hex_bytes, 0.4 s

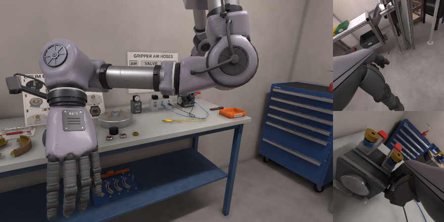R 174 367 1409, 1 100 -1, 89 -1 45, 5, tips 11 40 122, 22 60 125, 5 61 125, -12 43 56, -28 40 51. L -186 232 284, -21 98 2, -53 -13 84, 96, tips 15 12 123, 26 -105 124, 5 -106 125, -16 -106 122, -40 -102 103. Base. Camera 1281, 1 30 95, 100 -3 0

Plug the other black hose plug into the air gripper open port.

76085D81E800800800FFF8008008008008008008008008008008008008008008008008008008008008000008008008008008008008008008008008008008008008008027FE803
